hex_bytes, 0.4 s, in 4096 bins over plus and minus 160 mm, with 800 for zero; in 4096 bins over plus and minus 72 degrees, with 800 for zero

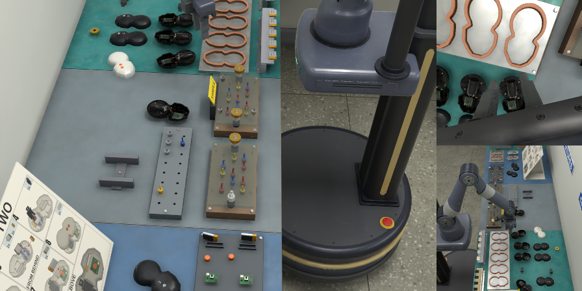R -43 999 1337, 5 100 3, 46 0 -89, 34. Base. Camera 1902, 0 74 67, 100 0 0

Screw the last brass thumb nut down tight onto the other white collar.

58953B7DA843850552B1C800800800
